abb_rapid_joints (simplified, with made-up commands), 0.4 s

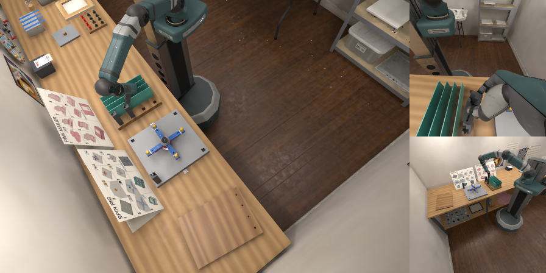R joints 73 58 51 102 -113, 179 -521 1073, -59 4 -80, 54 76 -36, 12, tips 15 28 124, 15 65 126, 6 45 63. Torso joints 722. Base. Camera 1030 -798 2100, -32 28 -90, 77 64 -8
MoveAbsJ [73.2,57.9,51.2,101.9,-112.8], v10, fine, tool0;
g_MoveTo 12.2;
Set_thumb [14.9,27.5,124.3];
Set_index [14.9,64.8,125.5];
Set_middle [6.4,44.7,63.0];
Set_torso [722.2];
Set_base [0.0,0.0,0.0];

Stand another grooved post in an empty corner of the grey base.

MoveAbsJ [73.0,56.4,51.0,89.1,-83.5], v150, fine, tool0;
g_MoveTo 0.0;
Set_thumb [16.1,42.7,120.6];
Set_index [17.1,50.5,121.4];
Set_middle [6.4,44.7,62.9];
